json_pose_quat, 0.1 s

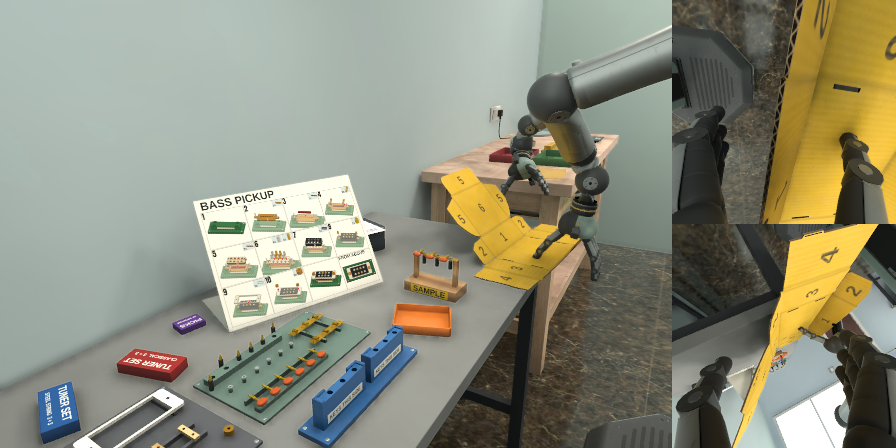R 565 -231 112, -27 79 -56, -92 -4 38, 122, tips 0 -71 145, 23 69 147, 0 69 147, -23 69 146. L 368 49 5, 15 0 -99, 99 1 15, 126, tips 0 75 145, 23 -74 147, 0 -74 147, -23 -74 147. Base. Camera 180 1351 516, 56 -77 -31, -81 -58 -4
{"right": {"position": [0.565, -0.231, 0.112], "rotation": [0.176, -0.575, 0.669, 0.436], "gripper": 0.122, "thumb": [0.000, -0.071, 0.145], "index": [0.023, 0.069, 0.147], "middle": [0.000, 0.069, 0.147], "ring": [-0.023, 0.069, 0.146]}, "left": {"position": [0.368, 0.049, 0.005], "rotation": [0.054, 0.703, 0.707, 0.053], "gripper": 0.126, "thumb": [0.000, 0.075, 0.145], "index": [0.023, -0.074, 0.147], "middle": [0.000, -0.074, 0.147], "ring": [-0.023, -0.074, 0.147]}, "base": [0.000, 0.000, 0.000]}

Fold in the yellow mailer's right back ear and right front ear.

{"right": {"position": [0.543, -0.236, 0.091], "rotation": [0.150, -0.638, 0.635, 0.409], "gripper": 0.126, "thumb": [0.000, -0.076, 0.145], "index": [0.023, 0.074, 0.147], "middle": [0.000, 0.074, 0.147], "ring": [-0.023, 0.074, 0.146]}, "left": {"position": [0.360, 0.051, -0.009], "rotation": [0.020, 0.708, 0.706, 0.026], "gripper": 0.117, "thumb": [0.000, 0.045, 0.152], "middle": [0.000, -0.073, 0.147], "ring": [-0.023, -0.073, 0.147]}}
